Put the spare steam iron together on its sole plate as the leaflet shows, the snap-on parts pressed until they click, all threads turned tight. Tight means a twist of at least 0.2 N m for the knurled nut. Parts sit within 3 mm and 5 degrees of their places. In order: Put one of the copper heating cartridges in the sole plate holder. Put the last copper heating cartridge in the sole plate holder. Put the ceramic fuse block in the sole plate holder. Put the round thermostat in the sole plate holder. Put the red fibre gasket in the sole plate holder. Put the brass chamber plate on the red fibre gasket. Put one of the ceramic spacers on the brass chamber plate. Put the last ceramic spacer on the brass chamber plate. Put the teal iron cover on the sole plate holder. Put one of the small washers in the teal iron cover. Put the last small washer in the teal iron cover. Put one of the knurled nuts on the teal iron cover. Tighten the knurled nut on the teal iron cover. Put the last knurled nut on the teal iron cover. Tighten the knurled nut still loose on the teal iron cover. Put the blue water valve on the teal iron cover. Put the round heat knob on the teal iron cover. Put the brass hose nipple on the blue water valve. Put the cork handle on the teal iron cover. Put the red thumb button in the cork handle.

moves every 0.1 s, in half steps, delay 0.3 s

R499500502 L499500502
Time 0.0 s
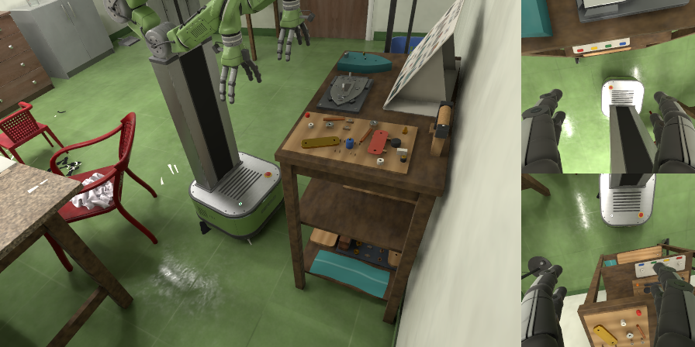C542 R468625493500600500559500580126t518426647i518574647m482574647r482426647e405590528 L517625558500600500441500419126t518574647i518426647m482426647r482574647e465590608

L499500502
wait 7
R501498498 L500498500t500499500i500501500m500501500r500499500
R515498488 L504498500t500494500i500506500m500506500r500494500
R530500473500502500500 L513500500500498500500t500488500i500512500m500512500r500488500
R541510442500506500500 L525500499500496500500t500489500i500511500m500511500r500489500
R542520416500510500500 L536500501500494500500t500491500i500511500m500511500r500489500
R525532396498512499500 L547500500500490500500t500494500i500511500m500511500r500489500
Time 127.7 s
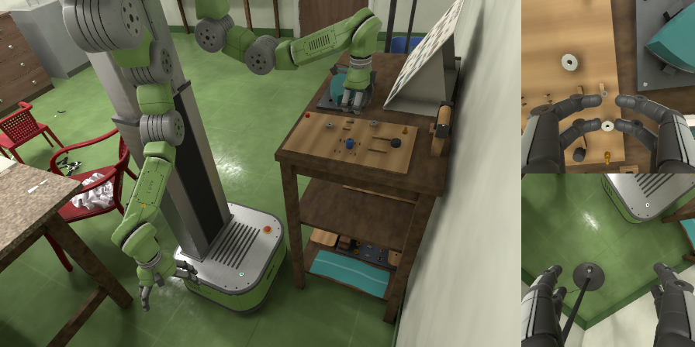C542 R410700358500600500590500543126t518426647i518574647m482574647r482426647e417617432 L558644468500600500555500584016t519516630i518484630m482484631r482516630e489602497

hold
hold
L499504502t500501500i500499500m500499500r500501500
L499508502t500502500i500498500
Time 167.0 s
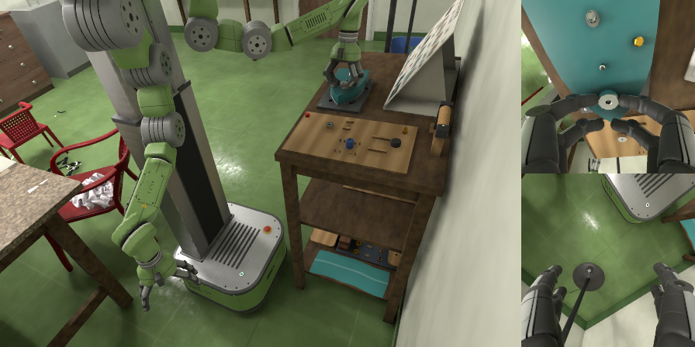C542 R410700358500600500590500543126t518426647i518574647m482574647r482426647e417619433 L551641503486597482579500439024t518520631i518480631m482488631r482511631e484594510

Lt500475483i500535474m500525480r500475479
Lt500476483
Li500535473m500525480r500475479
Lt500477483i500534474m500524481r500476480
L496500503500512500500t500480485i500531478m500521484r500479483
L492500507500554500500t500481487i500529480m500519486r500480485
L489500512501594498500t501482488i500527482m500517488r500482487
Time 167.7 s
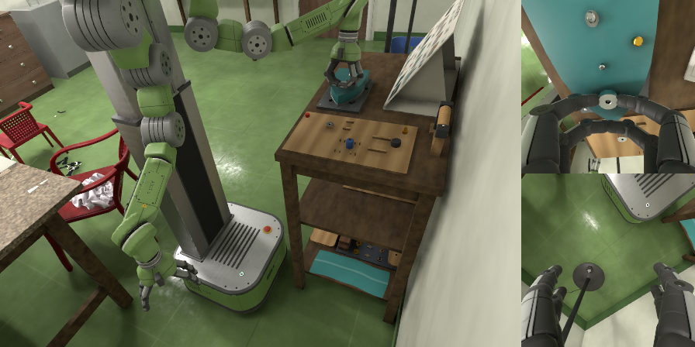C542 R410700358500600500590500543126t518426647i518574647m482574647r482426647e417618433 L552641502486597482579500439019t519517631i518482631m482494627r482505627e484594510

L490500515499614497500t501484490i500525485m500515490r500484489e511474492
L490498515500602500500t500485491r500485489e506486492
L491498509500560500500t499483490i500527481m500517488r500482487e503492495
L489498503500522500500t499480488i500529478m500520485r500480484e499496497
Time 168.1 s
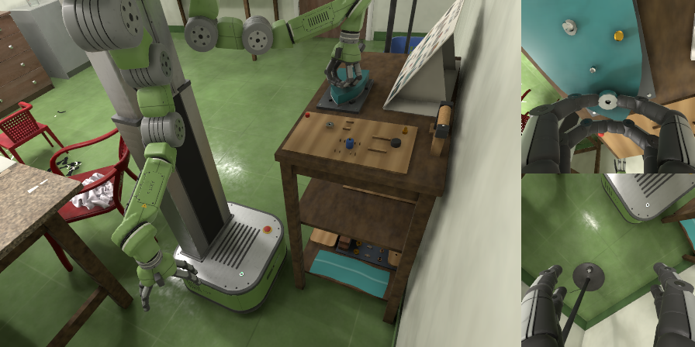C542 R410700358500600500590500543126t518426647i518574647m482574647r482426647e417619433 L551641504481598488553500415019t518517630i518482631m482494627r482505628e486589509

Le498500499
Lt500481488i500528480m500519486r500480485
Lt500487493i500520488m500513491r500486491
Lt500497498i500505498m500504498r500496498
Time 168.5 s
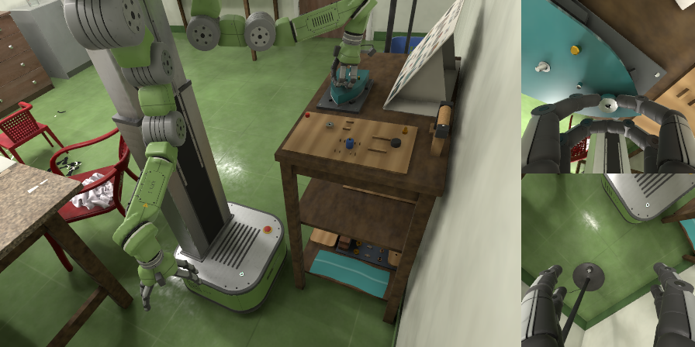C542 R411700358500600500590500543126t518426647i518574647m482574647r482426647e417618433 L551641506478597497508499400018t518517630i518483631m482494627r482505628e487587508

L487496500t500501500i500499500m500499500r500501500
L487494500t500501500
Lt500501500i500498500m500498500r500502500
Lt500501499i500498500m500498500r500502500
Lt500504499i500495499m500491501r500509501
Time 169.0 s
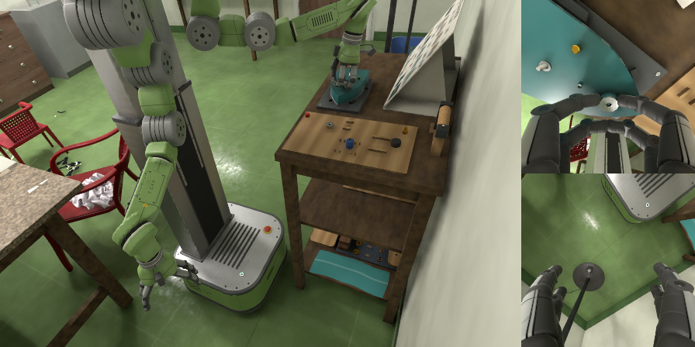C542 R411700358500600500590500543126t518426647i518574647m482574647r482426647e417618433 L550641506478597497508499400020t518519631i518483632m482494628r482506628e487587508

Lm500490502r500511502
Lt500501500i500498499m500491502r500510502
L500496500t500498500i500501499
L500484500t500499500i500500499m500494501r500506500
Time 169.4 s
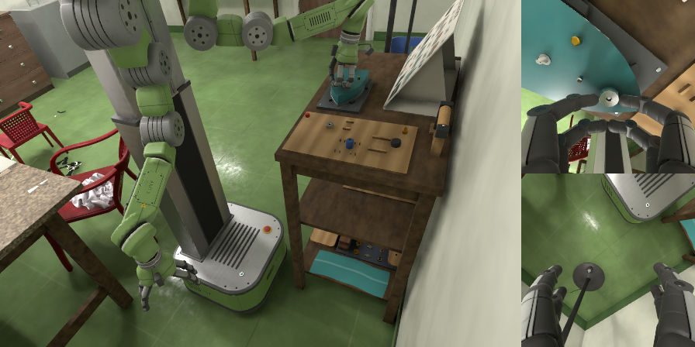C542 R410700358500600500590500543126t518426647i518574647m482574647r482426647e416618433 L549641506478598498508499400027t518522631i518479632m482490628r482509628e486587508

L507472499
L535468493501502498500r500503500
L566474485
L587482475499504497500
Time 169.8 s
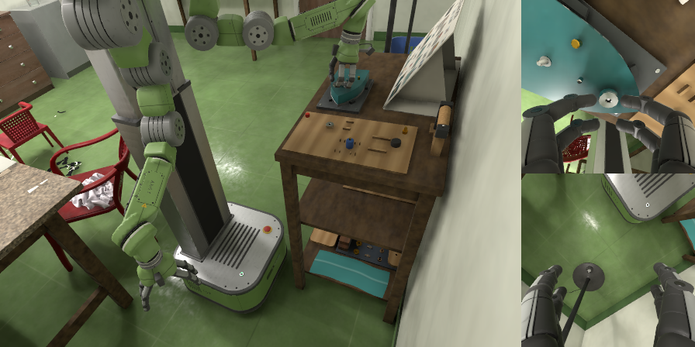C542 R410700358500600500590500543126t518426647i518574647m482574647r482426647e417618432 L550640506478597498508499400029t518522630i518478631m482481630r482520630e487586508

Re500502500 L592492466500504496500e583476484
L584500451500504496500e575478478
Re499504502 L564506437499506493500e558494471
L520512422499506493500
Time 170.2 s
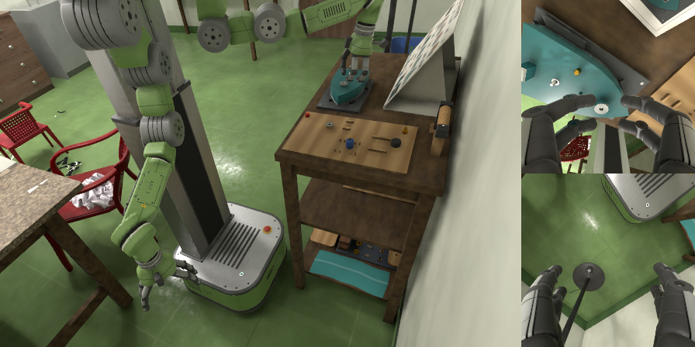C542 R410700358500600500590500543126t518426647i518574647m482574647r482426647e417618432 L562634503478598498506500400030t518523630i518477630m482477630r482522630e499582507

L475518417499504493500
L438520425499504493500
L420516438498504495500
L411516449499504497500
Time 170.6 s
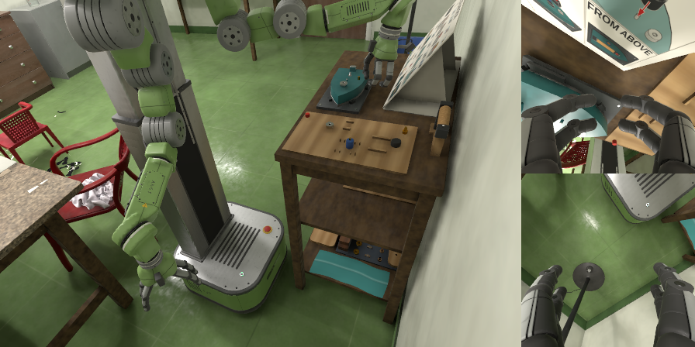C542 R411699358500600500590500544126t518426647i518574647m482574647r482426647e417619433 L575636491480598500502500400030t518523630i518477630m482477630r482522630e511579502

L409516455499504497500
L407516458498504499500
L406516460498504499500
L409516466500504500500
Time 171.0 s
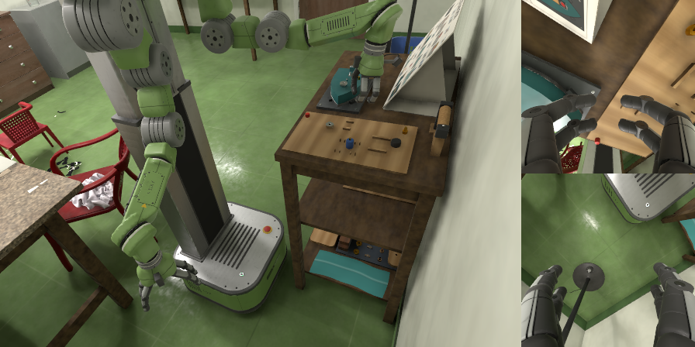C542 R410700358500600500590500543126t518426647i518574647m482574647r482426647e417619433 L560640477484599500499500400030t518523630i518477630m482477630r482522630e497586498

L415516472
L436514480499502502500
Re500498500 L458512490e473518509
L479508496
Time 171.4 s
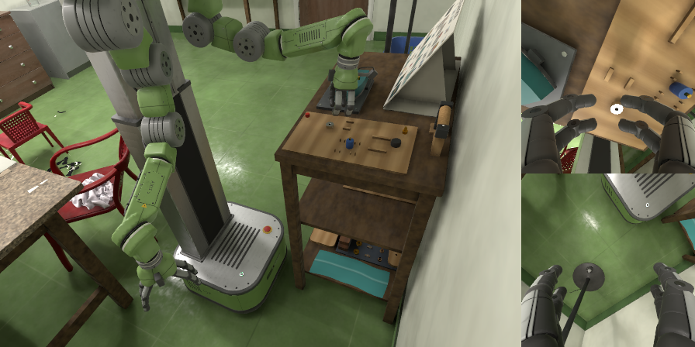C542 R410700358500600500590500543126t518426647i518574647m482574647r482426647e417619433 L541643468487599500496500400030t518523630i518477630m482477630r482522630e480592500

hold
L499500502500500500500
hold
hold
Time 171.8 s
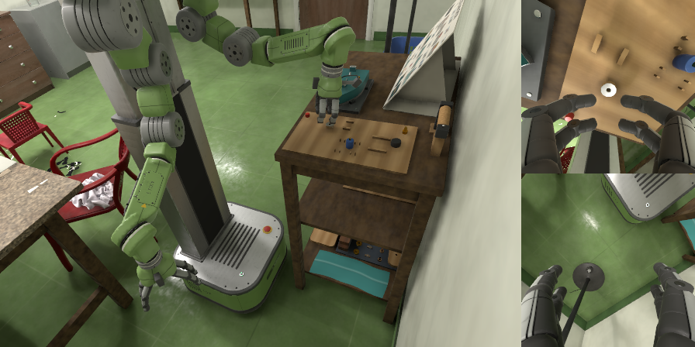C542 R410700358500600500590500543126t518426647i518574647m482574647r482426647e417618433 L531646465487599500495499400030t518523630i518477630m482477630r482522630e473595502

L497504501
L497508501
L499516502500502500500
L499524502
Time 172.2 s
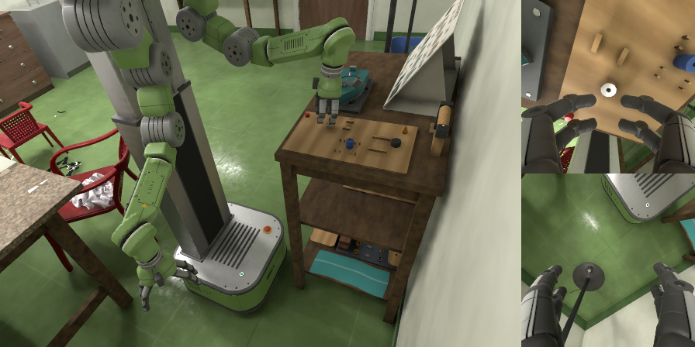C542 R410700358500600500590500543126t518426647i518574647m482574647r482426647e417618433 L532646465487599500495500400030t518523630i518477630m482477630r482522630e473595502

L499528502
L497526501
L497520501
L497514501500502500500
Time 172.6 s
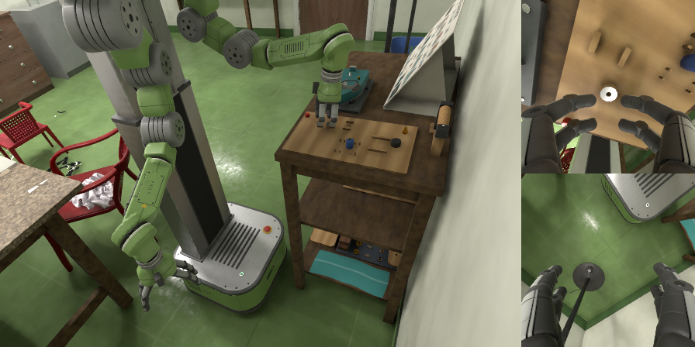C542 R410700358500600500590500543126t518426647i518574647m482574647r482426647e417618433 L531650465486599500495500400030t518523630i518477630m482477630r482522630e473597502

L499508502
L499502502500500500500
hold
hold
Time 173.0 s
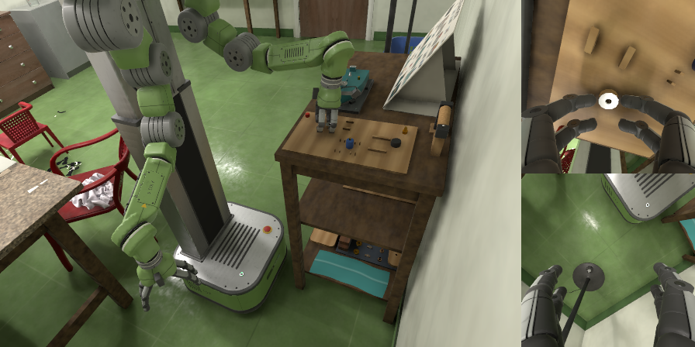C542 R410700358500600500590500543126t518426647i518574647m482574647r482426647e417618433 L531654465486599501494500400030t518523630i518477630m482477630r482522630e473599502

Lt500496500i500502500m500502500r500498500
Lt500490500i500508500m500508500r500492500
Lt500488500i500512500m500512500r500489500
Lt500501500i500501500m500500499r500500499
Lt500500497i500505496m500501498r500499498
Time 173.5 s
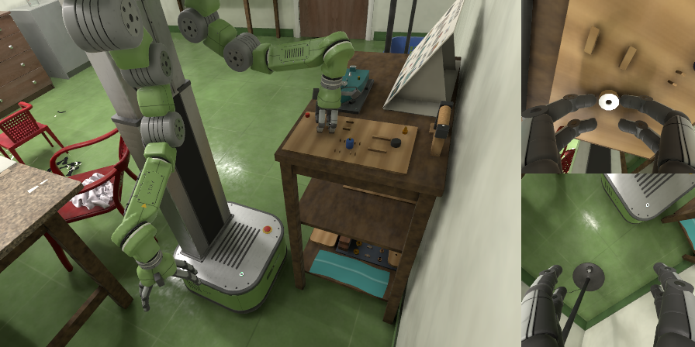C542 R410700358500600500590500543126t518426647i518574647m482574647r482426647e417618433 L531654465486599501494500400027t518521631i518478630m482478630r482521630e473599502

Lt500497495i500510493m500504496r500496496
Lt500493495i500511493m500508495r500492495
Li500509496r500493497
Lt500491497i500512496m500506498r500494498
